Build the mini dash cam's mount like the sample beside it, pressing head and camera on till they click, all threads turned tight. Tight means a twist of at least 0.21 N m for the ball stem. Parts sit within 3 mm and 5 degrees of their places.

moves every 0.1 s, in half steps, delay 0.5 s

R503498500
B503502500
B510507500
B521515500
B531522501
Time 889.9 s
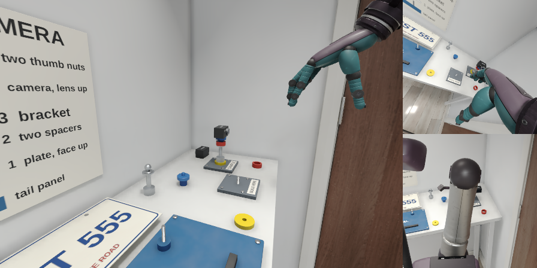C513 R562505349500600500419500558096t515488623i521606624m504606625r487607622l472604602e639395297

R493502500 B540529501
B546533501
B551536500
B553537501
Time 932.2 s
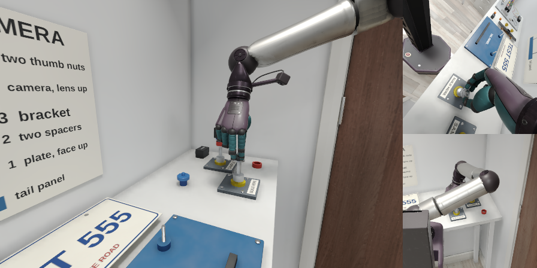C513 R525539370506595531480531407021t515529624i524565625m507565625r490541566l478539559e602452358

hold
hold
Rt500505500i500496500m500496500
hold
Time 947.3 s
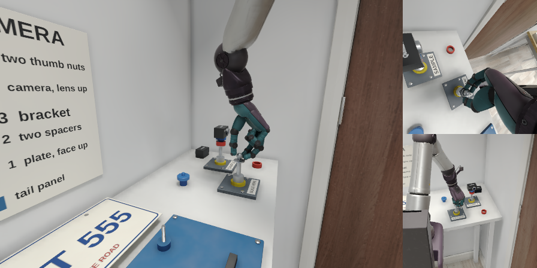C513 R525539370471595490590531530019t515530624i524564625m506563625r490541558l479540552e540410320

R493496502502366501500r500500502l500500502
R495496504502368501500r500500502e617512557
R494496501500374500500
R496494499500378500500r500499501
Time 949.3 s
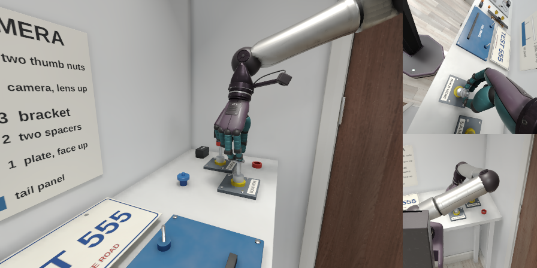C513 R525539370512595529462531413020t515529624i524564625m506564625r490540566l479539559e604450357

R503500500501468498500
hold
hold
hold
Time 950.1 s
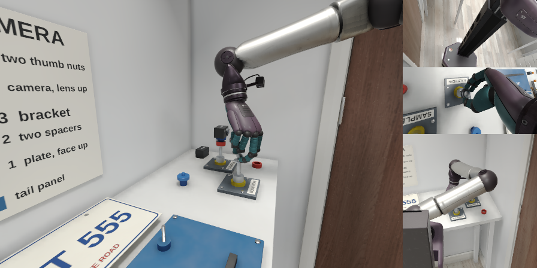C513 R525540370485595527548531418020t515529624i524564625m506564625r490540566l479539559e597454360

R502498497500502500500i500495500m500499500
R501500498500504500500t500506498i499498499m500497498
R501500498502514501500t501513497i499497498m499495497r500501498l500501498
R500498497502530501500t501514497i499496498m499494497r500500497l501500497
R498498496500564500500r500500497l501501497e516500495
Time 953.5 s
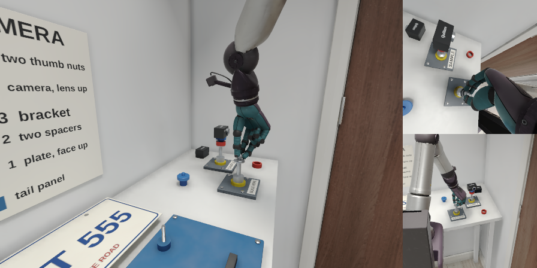C513 R525540371472595485581531549007t515535624i524558625m506558625r490543556l478542550e543409320

R499502494497596500500t502510497i498494498m500495498
Rt503512496i498493498
Rt503514495i498493497m499493497
Rt504516495i498492497
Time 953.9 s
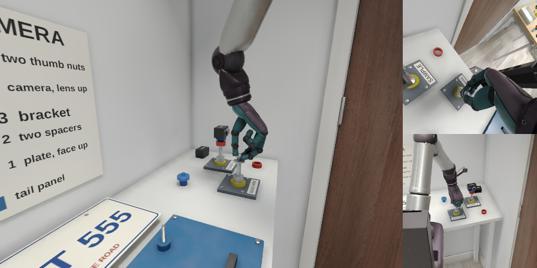C513 R525540370470595510591532474007t515535624i524558625m506558625r490543556l478542550e538413322

hold
Rt505516495
R501500498498496499500t503508498i499496499m500496499
R501500498497488498500t500499500i500499500m501500500
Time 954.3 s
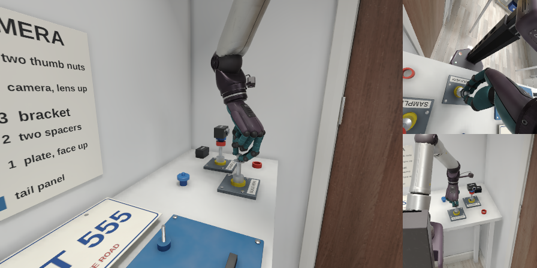C513 R525540370479595523566531432008t514535624i524557625m507558625r490543556l478542550e537415324

R500500500493476492500t500498500i500502500m500502500
R499500502490460487500t500496500i500504500m500504500
R499500504488444483500t500490500i500511500m500512500r500499502l500499501
R499500504487428478500t501484500i500518500m500517500r500497504l501497503
R499498504489416474500t501488500i500513500m500513500r500499505l500498504
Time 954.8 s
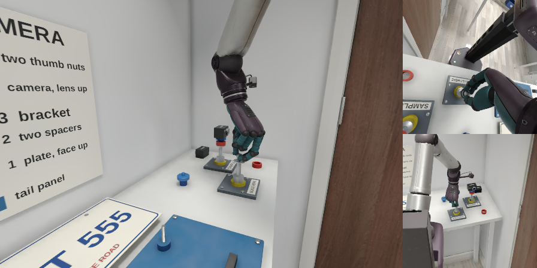C513 R525540370479595522566531431008t514534624i523558625m506558625r490543556l478542550e537415324

R496498502493406472500t501494500r500499503l501499506
R494498501496400475500r500500502
R496500499500394477500r500500502l501500504
R498508496502394484500r500500502l500500502
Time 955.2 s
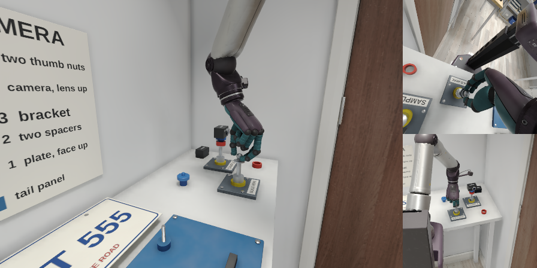C513 R525540370482598512583522448025t514526624i524566625m506566625r490542557l478541551e533417324

R499520494503394490500r500500502e487486460
R502534494504398495500r500500502l500500501e487492468
R502546497501404498500r500500502
R504554498500414500500
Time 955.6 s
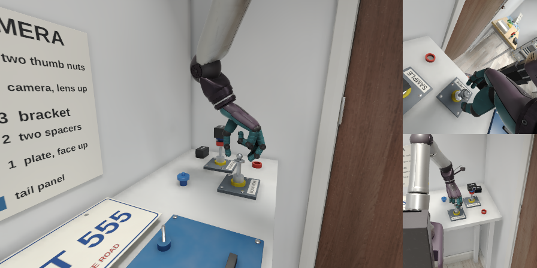C513 R524540370494600500600506498044t515517624i524576625m506576625r490541561l479540557e527418319

R504558498500426500500r500499501
R504552501502440501500r500499501
R503542502502456501500
R502526504500474500500
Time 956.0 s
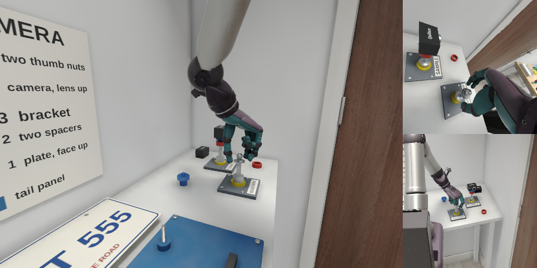C513 R524544370500600500583500556044t515517624i524576625m506576625r490541564l478539559e525416313

R503512502500488500500
hold
R502500501
hold
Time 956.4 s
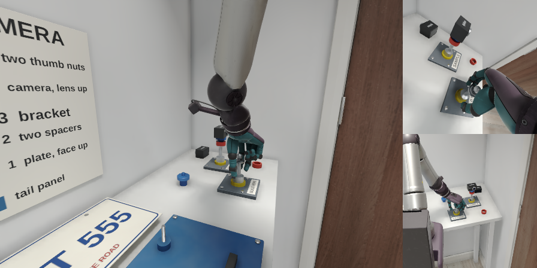C513 R525553370500600500552500585044t515517624i524576625m506576625r490540566l478540559e515423308

hold
hold
hold
hold
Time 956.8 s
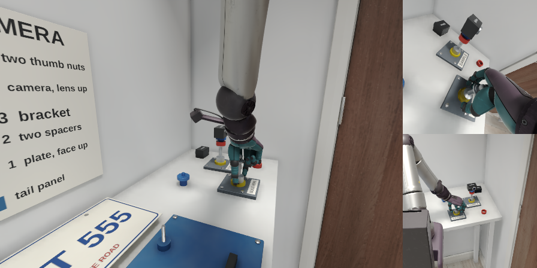C513 R525556371500600500545500590044t515517624i524576625m506576625r490540566l478540559e512425306

R504498501
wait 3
Rt500505500i500495500m500495500
hold
Rt500505500i500495500m500495500
Rt500504500i500496500m500495500
Rt500504500i500496500m500495500
R503500500499502502500t500504500i500496500m500495500
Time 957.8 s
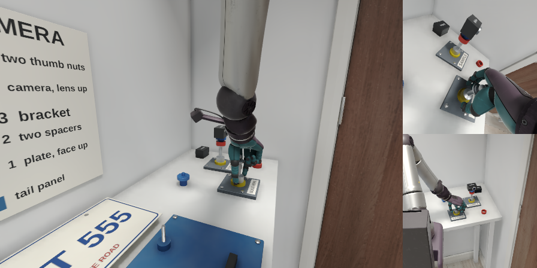C513 R525556371500600500545500589042t515518624i524575625m506575625r490540566l478540559e512425306

Rt500499500i500496500m500495500
R502500501t500499500i500496500m500495500
Ri500495500m500495500
R500500500500502500500i500495500m501500500
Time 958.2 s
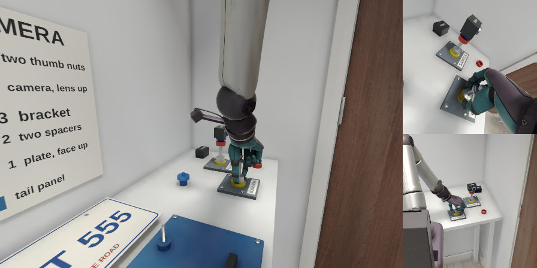C513 R525556371500600500545500589029t515524624i524568625m506568625r490540566l478540559e512425306

R501500498500512500500t500503500i500499500m500499500
R501500498500524500500t501517496i499495498m500493497r500501499l501500499
R501500498500534500500t503528491i498488496m499486494r500500497l501500497
R503500500500538500500m499486493e526494539
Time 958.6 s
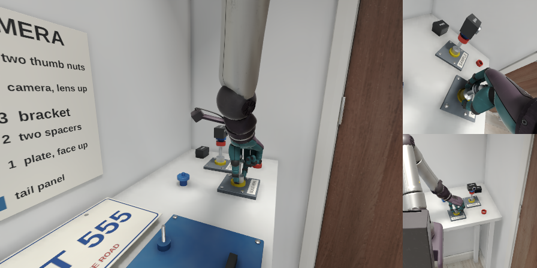C513 R525556371500600500546500589025t515523625i524564625m506563626r490540566l478540559e513425307

R503498500500540500500t504526492i498487496m499484493r500500497l501500497
R504498498500540500500t505529490i498486495m499483492r500500497
R504498498500538500500t506532487i497485494m500481491r500500497l500500498
R504498498500538500500t507536485i497484493m500480490r500500497l500500498
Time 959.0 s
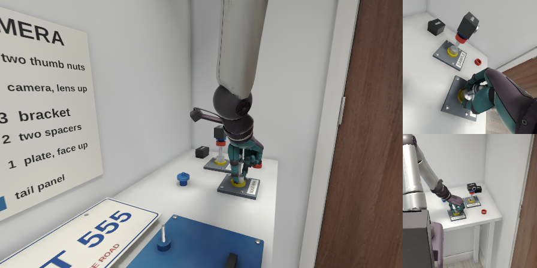C513 R525556371500600500555500583021t514526624i524562625m506563626r490540565l479540558e515424310

R504498498499538502500l500500498
R502498497499538502500r500501497l500501498
R502498497499538502500l500501498
R502498497498540499500
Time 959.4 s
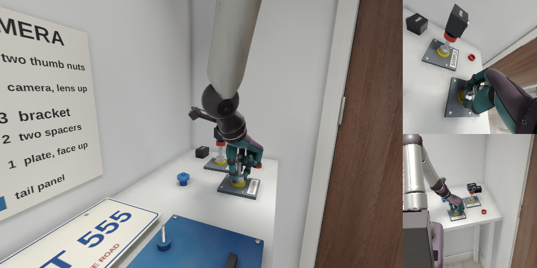C513 R525556371500600501572500569020t513527624i524561625m506563625r490540561l479540555e518424315

R502498497498540499500t510536485i496485494m495478489r499501499l500501499
R502498497500540500500
R502498497500538500500t512536485r500502499l500501499e508512523
R502498497500538500500
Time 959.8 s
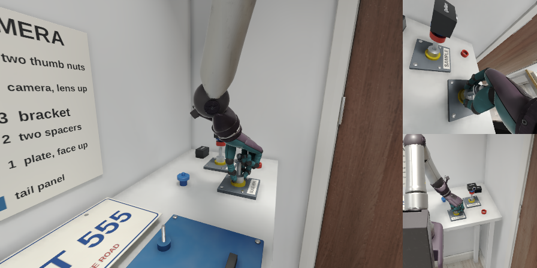C513 R525556371499600500584500554020t512527624i525560625m510563626r490540558l479540553e519424318

R502498497500532500500
R502498497500524500500t514536484
R502498497500518500500
R502498497500514500500
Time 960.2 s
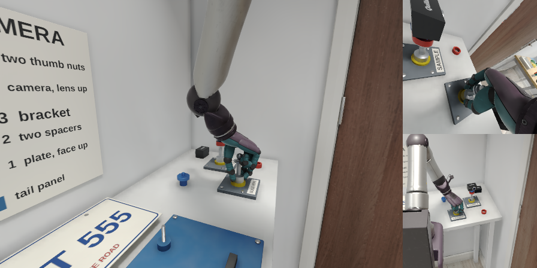C513 R525556371500600500595500531020t511527624i524560625m510563626r490542556l478542551e520427322

R502498497500514500500t515536484m495477488
R502498497500514500500
R504498495500514500500t516536484
R504498495500514500500m502482491
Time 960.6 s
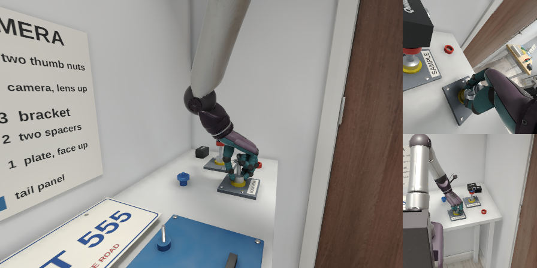C513 R525556371500600500599500517019t511527624i524560625m510563626r490543556l478542551e520428324

R504498495500516500500i496484493m503484492
R503498500500498500500
hold
Rt512535485i495482493m501482491
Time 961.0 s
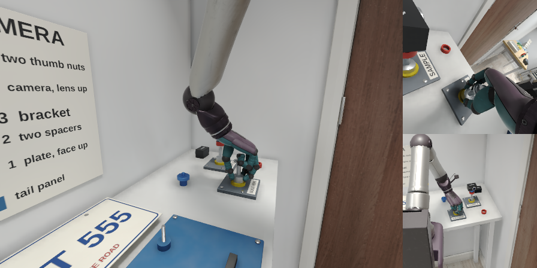C513 R525556371500600500600500510017t513528624i525561625m502560625r490543556l478542551e520429325

hold
hold
Rt508525491i497487495m500487494
R500498503t502508499i499495499m500496499
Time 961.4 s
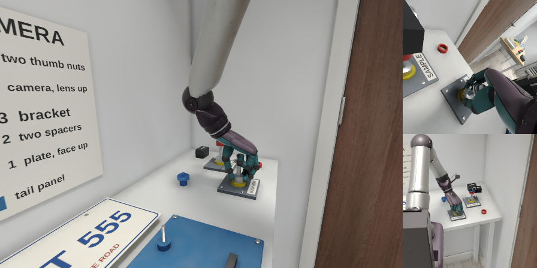C513 R525556371500600500600500509018t515528624i525562625m504561625r490543556l478542551e520429325

R499498504502502501500t499499500i501500500m499502500
Rt500497500i500502500m499504500
R500498503t500496499i500505499m499507499
Rt500488499i500514499m500516499r500498503l500499501
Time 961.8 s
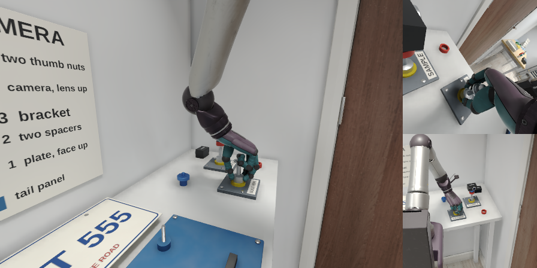C513 R525556370501600500600499510020t516527624i524563626m506561625r490543556l478542551e520429325

Rt500491500i499513500m501514500r500498506l501498505
Rt500495500i499507500m501508500r500498505l500498504
Rm501501500l501499506
R501492498t500501500r500500502
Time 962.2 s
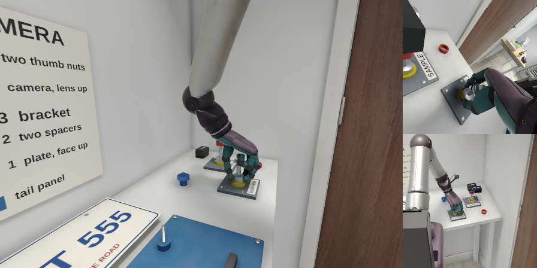C513 R525556371500600500600500509027t515524624i525566625m505565625r490543556l478542551e520429325

R501476498r500500502l501499503
R503456500r500500502l500500502
R503436500r500500502l500500501
R503422500r500500502
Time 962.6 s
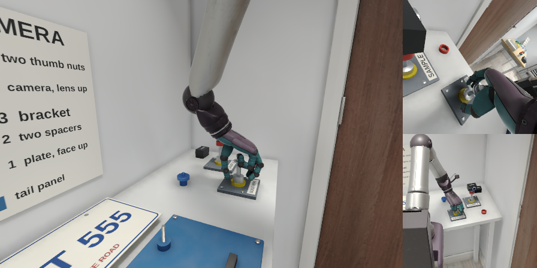C513 R525556371500600500600500509047t515515624i524577625m506578625r490540562l478540556e520429325

R501418498
R506424502500498500500e537456477
R512440511500494500500
R523458530500490500500
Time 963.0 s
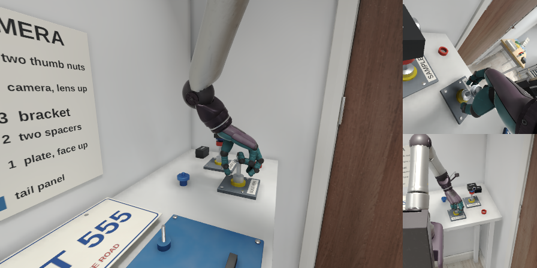C513 R525550371500600500600500509046t515516624i524577625m506578625r490540564l479539559e522425323

R540480557500484500500
R556500582500480500500
R572520604500476500500
R580536614500474500500e518534563
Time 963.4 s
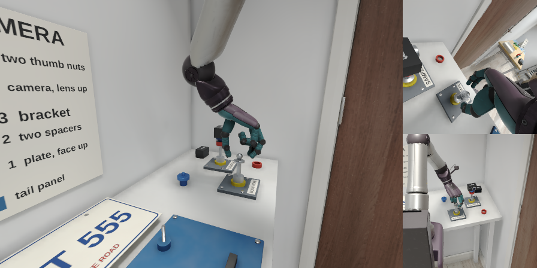C513 R525537371500600500600500510046t515516624i524577625m506578625r490540565l479539559e528417319

R581552615502472501500e518546573
R576566609502474501500e516554576
R563574589502478501500e506560572
R545574566503482500500e500560560
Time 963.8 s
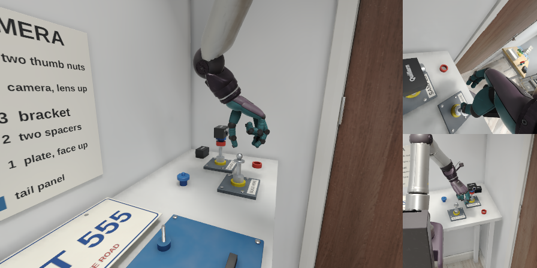C513 R533536383500600500598500520046t515516624i524577625m506578625r490540565l479539559e532417323

R527564540503486500500e496550542
R513548520e493538527
R505526506e493520512
R502510501500498500500e496510505
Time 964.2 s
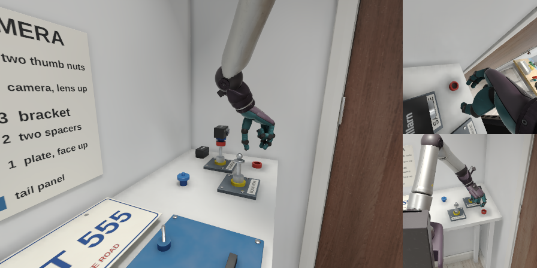C513 R544544400500600500594500533046t515516624i524577625m506578625r490540565l479539559e534423332

hold
hold
hold
hold
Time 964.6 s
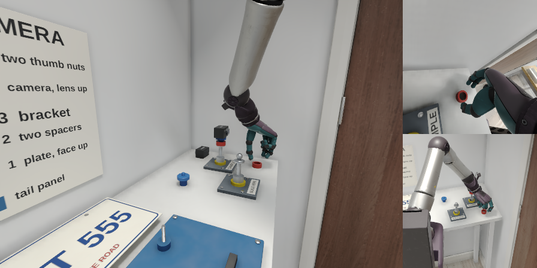C513 R549555407500600500592500540046t515516624i524577625m506578625r490540565l479539559e534432340

hold
hold
R500498497
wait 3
R500510497
R501520496
R500530497
R501528498
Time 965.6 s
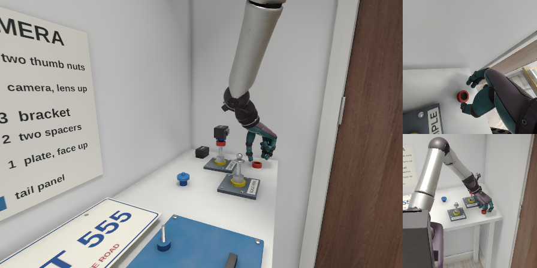C513 R549555407500600500591500541046t515516624i524577625m506578625r490540565l479539559e534433341

R501520498
hold
R501502498
hold
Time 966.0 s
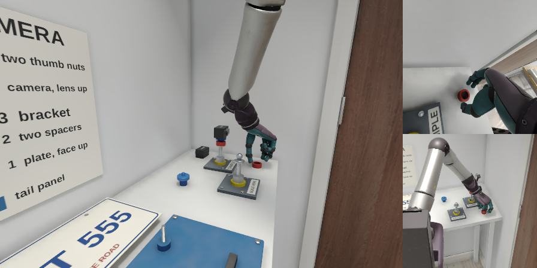C513 R549557407500600500591500541046t515516624i524577625m506578625r490540565l479539559e533434341

hold
Rt500504500i499495500m500496500
hold
Rt500504500i500495500m500496500
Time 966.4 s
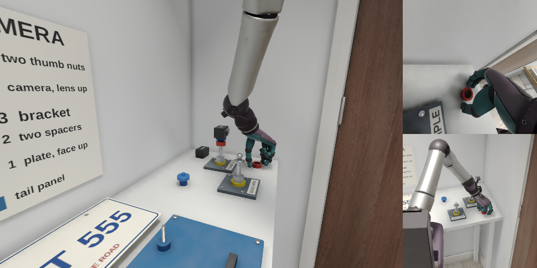C513 R549561407500600500591500541046t515516624i524577625m506578625r490540565l479539559e532437342

Rt500504500i500496500m500496500
Ri500496500m500496500
Rt500503500i500496500m500496500
Rt500503500i500496500m500496500
Rt500503500i500496500m500496500
Rt500499500i500501500m500496500
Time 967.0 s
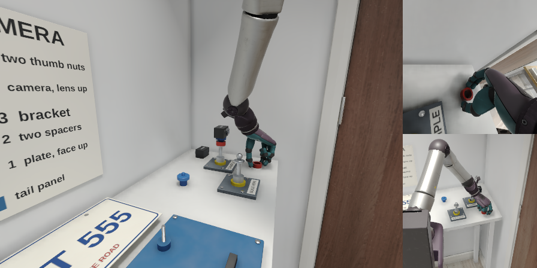C513 R549561407500600500591500541037t515520624i524572625m506573625r490540565l479539559e532437342

Rm500496500
Rt500504500i500498500m501500500
Rt500510498i500495499m500499499r500501498l500500498
R501490498t500506499i500497499m500501499r500500497
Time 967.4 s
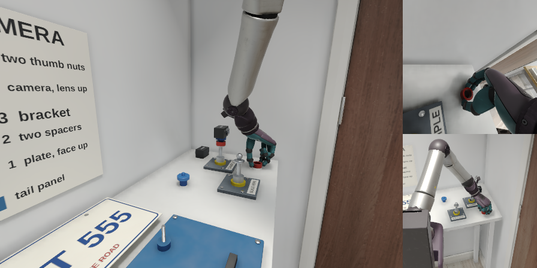C513 R549561407500600500591500541030t515523624i524568625m506568625r490540565l479539559e532437342

R501474498t500505499i499497499m500498499l500500497
R497452490500496500500t501506499i499496499m500497499r500500497
R490432480500494500500t501507499i499495499m500496499l501501498
R479420462500490500500r500500497l501501498
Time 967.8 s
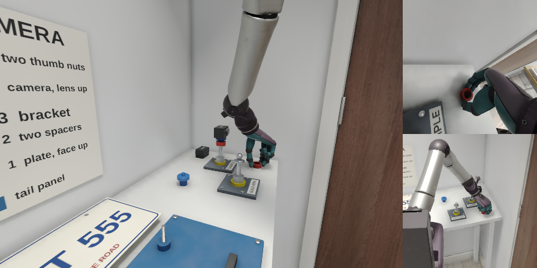C513 R549561407500600500591500541029t515522624i524567625m506566625r490540565l479539559e532437342

R464412441500488500500r499501497l500501498
R450414420500484500500t501508499l500500498e509418417
R439420405500482500500r500501498l500500498e511422411
R433432395500482500500t501509498i500495499r500501498l500501498e511430411
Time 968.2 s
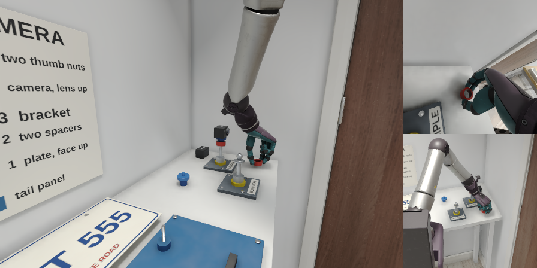C513 R549557407500600500591500541028t515524624i524567625m506567625r491540562l479539556e532434341

R433444393500482500500t501510498m500496499
R435460397500482500500i499494499r500501499l500501499
R441476409500482500500r500501499
R454494428498486499500l500500499
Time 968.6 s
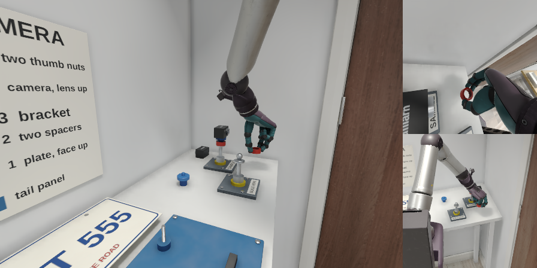C513 R543543398500600500588500547028t515524624i524567625m506566625r490541559l479540554e533422330

R469508452498488499500
R483516472
R492512487499496502500
hold
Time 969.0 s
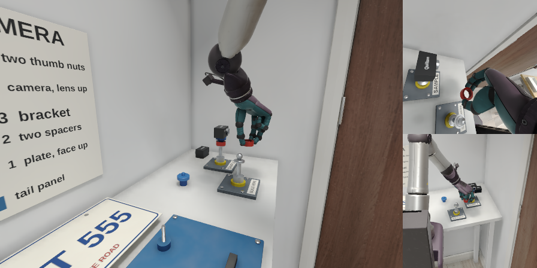C513 R530533379500600501582500557027t515524624i524567625m506566625r490542557l478542552e535410312

hold
hold
hold
hold
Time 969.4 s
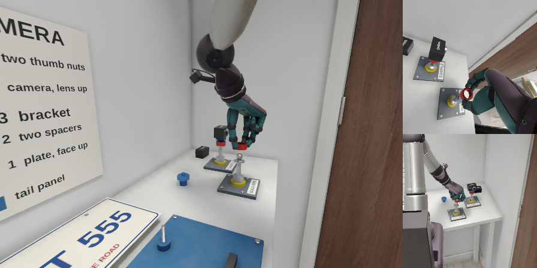C513 R525534371500600501578499563027t515524624i524567625m506566625r490543556l478542551e533410309

hold
R503500502
hold
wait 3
R503502500
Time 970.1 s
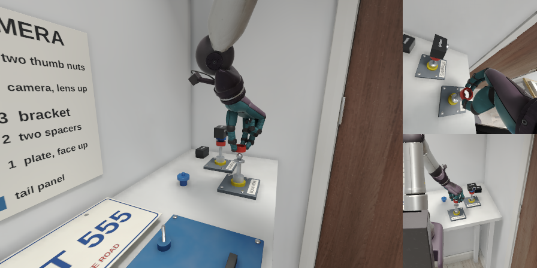C513 R525534371500600500578500563027t515524624i524567625m506566625r490543556l478542551e533410309

R503506500
R504510498
R501512498
R501514498
R501514498
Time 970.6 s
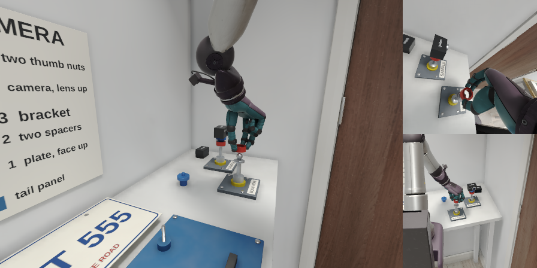C513 R525534371500600500578500563027t515524624i524567625m506566625r490543556l478542551e533410310

R503514500
R503512500
R503512500
R503512500
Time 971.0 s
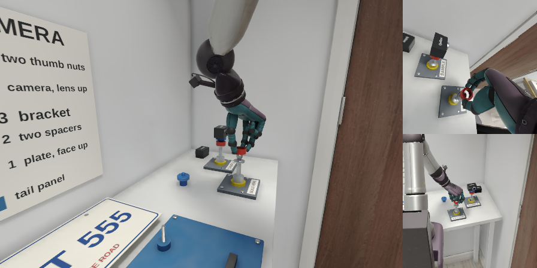C513 R525536371500600500578500563027t515524624i524567625m506566625r490543556l478542551e532411310

R503514500
R503514500
R502512501
hold
